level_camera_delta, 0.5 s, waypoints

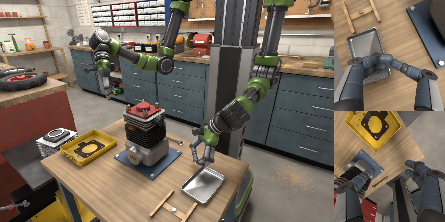R -281 304 834, 0 100 0, -28 0 96, 70, tips 0 -45 145, 12 43 147, -12 43 146. L 91 498 569, -43 84 -32, -43 12 90, 0, tips 0 10 128, 12 -2 128, -12 -11 132. Base. Camera 549, -2 44 90, 100 4 0

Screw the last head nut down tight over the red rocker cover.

R500500500500500500501t500500500i500500500m500500500 L499491568461499546501t500497498i500500500m500509495 B500500500
